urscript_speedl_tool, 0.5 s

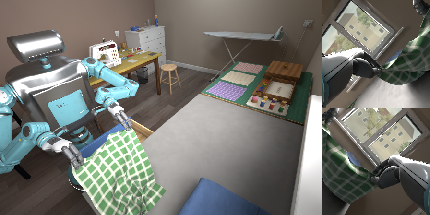R -345 479 339, 48 79 -38, 71 -61 -35, 0, tips 18 44 122, 24 59 124, 4 58 125. L -193 478 527, 48 79 -38, -50 61 62, 0, tips 17 -47 123, 22 -60 126, 5 -56 123. Base. Camera 1461, -4 58 81, 100 7 0

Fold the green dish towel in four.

speedl(in_tool([0.001, 0.011, -0.008, 0.03, 0.00, 0.02]), a=5) # right
rq_move(255) # right
set_thumb([0.000, 0.000, 0.000]) # right
set_index([0.000, 0.000, 0.000]) # right
set_middle([0.000, 0.000, 0.000]) # right
speedl(in_tool([-0.006, -0.010, -0.007, -0.02, 0.00, 0.00]), a=5) # left
rq_move(255) # left
set_thumb([0.000, 0.000, 0.000]) # left
set_index([0.000, 0.000, 0.000]) # left
set_middle([0.000, 0.000, 0.000]) # left
set_base([0.000, 0.000, 0.000])
